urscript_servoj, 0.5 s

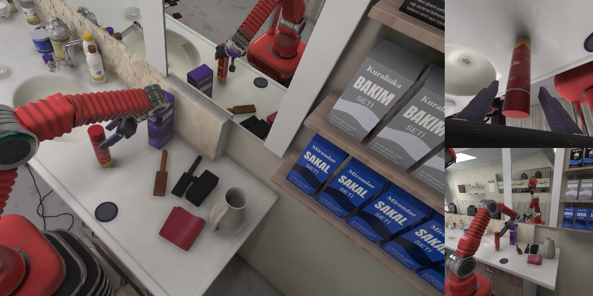R joints 4 28 83 28 98 43, 517 89 1031, -42 49 -77, -77 -64 1, 80. Camera 203 -542 1853, 56 28 -78, 62 -77 17
servoj([0.0719, 0.4941, 1.4512, 0.4804, 1.7127, 0.7443])
rq_move(96)

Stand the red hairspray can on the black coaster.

servoj([0.0343, 0.4705, 1.5903, 0.4919, 1.5890, 0.7184])
